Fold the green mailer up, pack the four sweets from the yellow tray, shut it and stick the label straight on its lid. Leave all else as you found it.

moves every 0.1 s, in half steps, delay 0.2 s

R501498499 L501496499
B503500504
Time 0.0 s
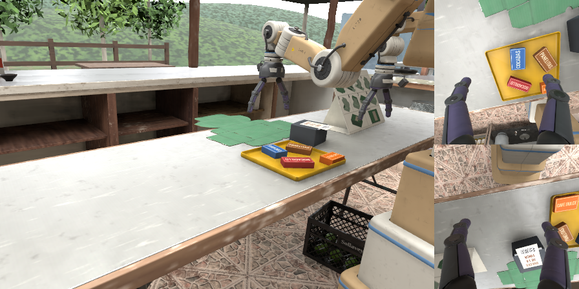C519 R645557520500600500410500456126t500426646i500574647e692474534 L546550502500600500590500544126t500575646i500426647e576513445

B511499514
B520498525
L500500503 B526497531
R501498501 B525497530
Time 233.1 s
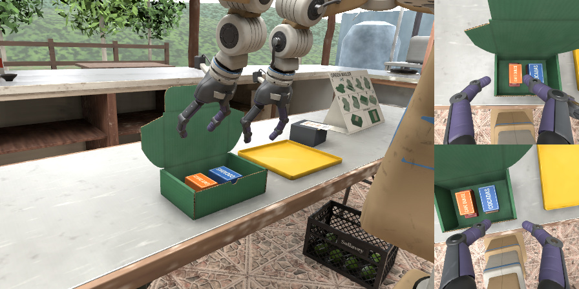C519 R532554431487595528590500543056t500464646i500536647e585467427 L494546414469585542577497564058t500537646i500463647e486474342

hold
hold
hold
R500492511494514506500t500502500i500498500e503492500 L503486506506486492500t500498500i500502500e503488500
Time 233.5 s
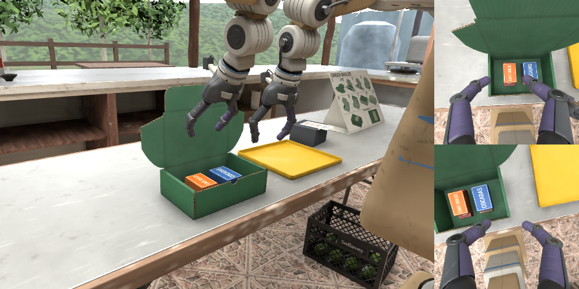C519 R535554431487595528591500541056t500464646i500536647e590467426 L497547416470585543578497562058t500537646i500463647e488474345

R496486527487528510500t500512500i500488500e508490506 L500476517511472480500t500488500i500512500e507472499
R490478541480542514500t500512500i500488500 L497464528517460469500e506474500
R488474551474550517500t500511500i500488500 L497456534519452462500t500488500i500512500e503484497
R487472555472554520500t500504499i500495499 L494448540522446459500t500498500i500502500
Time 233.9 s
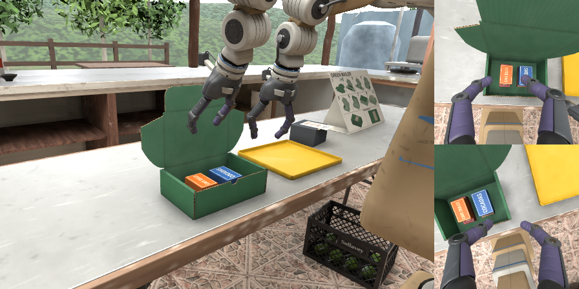C519 R534553434487596525595505531049t500467646i500533647e591466426 L497544418471585544571489569051t500534646i500466647e489471345

R485468556469554522500t500503500i500496500 L493444541523444458500t500495499i500508498
R487468558469552522500t500504499i500494499 L493444541523446458500t500499500i500501500
R488468559469550522500t500499500i500500501 L491444542520448458500t500495499i500507499
R490466561467550524500t500499500i500500501 L487444544520448458500t500497501i500502501
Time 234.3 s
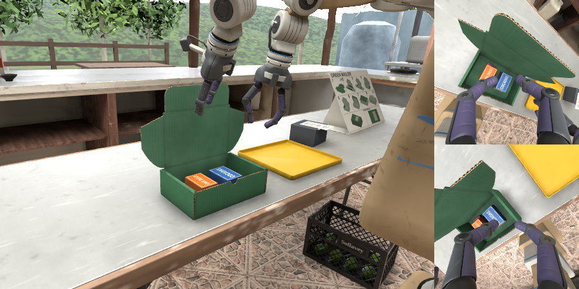C519 R530547447479597510597522487027t500478646i500522646e596467431 L495533427480586547528459587028t500523646i500478646e490468345

R494468565466550522500i500501500 L487448544522446456500t500497499i500504499
R497476568463548519500 L487456541520448455500t500501500i500499500
R497480568464546518500e445530464 L485462539517450458500t500500501i500500501
R495480555472538514500 L487474530513460465500t500500501
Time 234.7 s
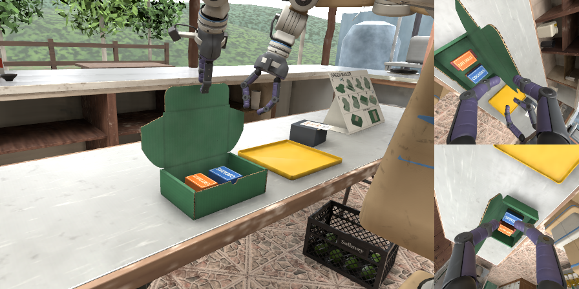C519 R528541461465594496580527447027t500478646i500521647e599470433 L493523438488584553479446581021t500519645i500481646e494467347

R498486535482526507500 L493484518510472476500
R501494513490512501500t500501500 L497490506506486489500
hold
hold
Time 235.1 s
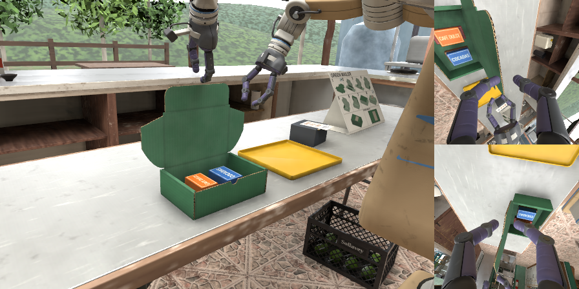C519 R527539472456589488563521425026t500478646i500521646e591475428 L491518445493582557447448567022t500520646i500481647e502466351

hold
hold
hold
L502500490
L503502489
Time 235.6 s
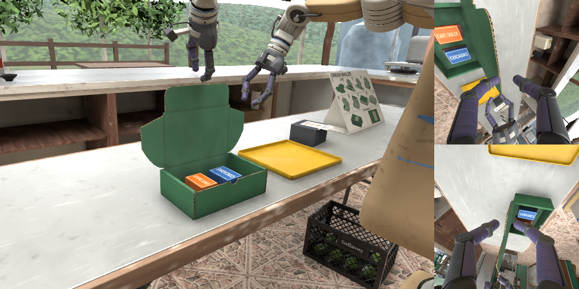C519 R526539472456589487563520425025t500479646i500521646e591476428 L491518445493582557447448567022t500520646i500481647e503466351

L503502489
hold
hold
L503522492
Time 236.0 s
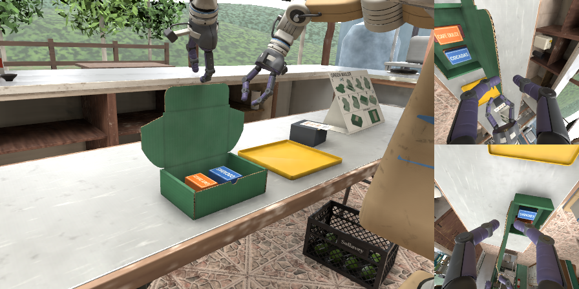C519 R526539472456589487563520425025t500479646i500521646e591476428 L491518445493582557447448567022t500520646i500481647e502466351

L503544492
L501544493
L501532493
L501522493
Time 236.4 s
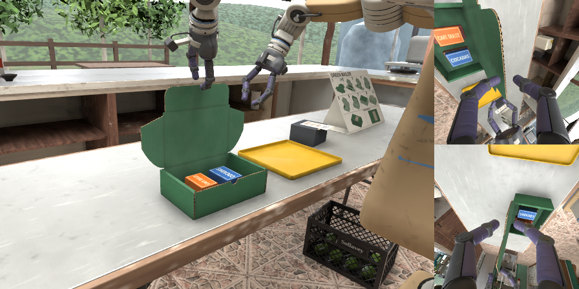C519 R526539472456589487563520425025t500479646i500521646e591476428 L491524444493582557447448567022t500520646i500481647e499469350

L501514493
hold
L501500493
hold
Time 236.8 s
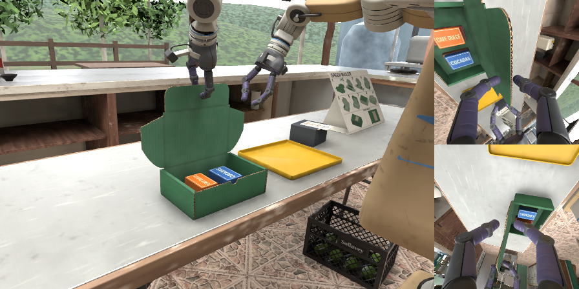C519 R526539472456589487563520425025t500479646i500521646e591476428 L491529444493582557447448567022t500520646i500481647e497473350

hold
hold
hold
L503496494
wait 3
L516502476499500499500t500494500i500506500
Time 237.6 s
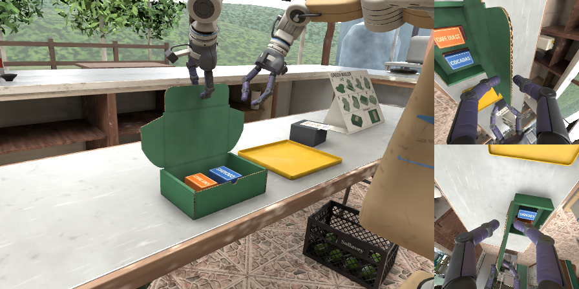C519 R526539472456589487563520425025t500479646i500521646e591476428 L491529445493582557447448567022t500520646i500481647e497473350

L529504461
L530502456t500494500i500506500
L527502462499500499500t500499499i500507499
L521502470i500506499
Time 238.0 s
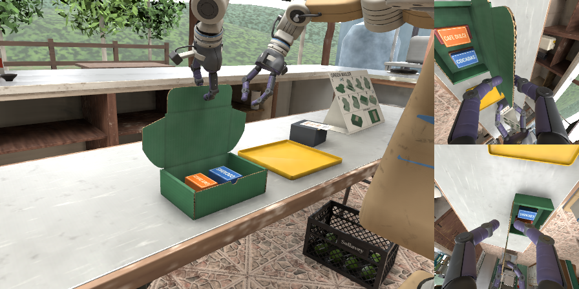C519 R526539472456589487563520425025t500479646i500521646e591476428 L494529440493582557446449567013t500515647i500485647e492474348

L516502479i500506500
L510500485i500505500
Li500502500
L504498493503500500500t500491497i500511494
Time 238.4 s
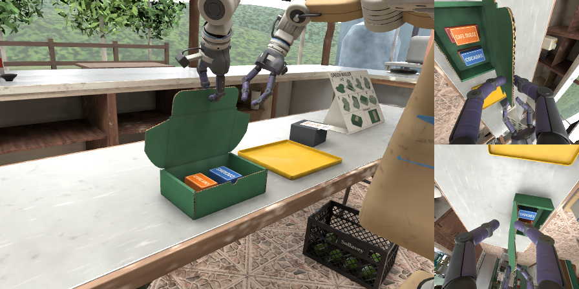C519 R526539472456589487563520425025t500479646i500521646e591476428 L498530435493582557446449567007t500516646i500492647e488476345

Lt500480491i500525484
Lt500471484i500536472
Lt500471482i500536470
Lt500471482i500537470
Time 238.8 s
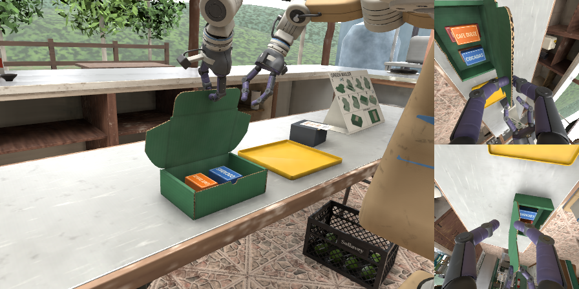C519 R526539472456589487563520425025t500479646i500521646e591476428 L499531435493582557446449567000t500512645i500498644e486477344

hold
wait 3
L500494497
hold
hold
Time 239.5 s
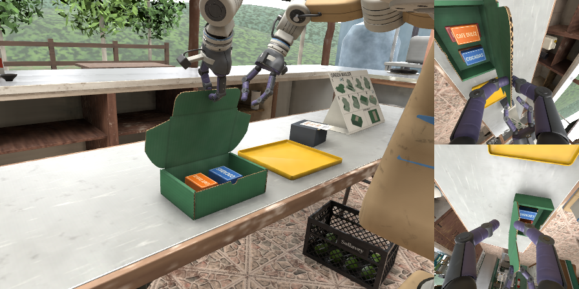C519 R526539472456589487563520425025t500479646i500521646e591476428 L499531435494582557446449567000t500511645i500498644e486477344

hold
L509502486513500513500
L516508479525500523500
L516512476535500527500
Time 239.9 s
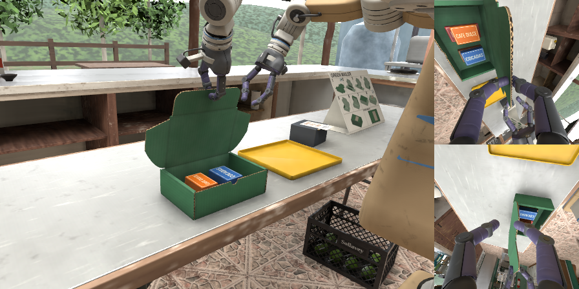C519 R526539472456589487563520425025t500479646i500521646e591476428 L499530435494582557446449567000t500511645i500498644e487477344

L511514483538500530500
L509516489539500531500
L507518493539500531500
L503522497534500529500
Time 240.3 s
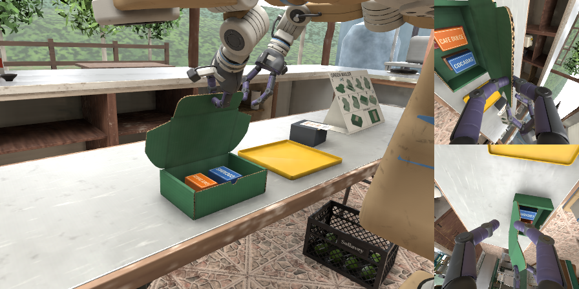C519 R526539472456589487563520425025t500479646i500521646e591476428 L501532432480565573457427553000t500511645i500498644e480484339

L500526500528500526500
L496530501521500519500
L493532504515500513500i500536472
L490534507511500511500
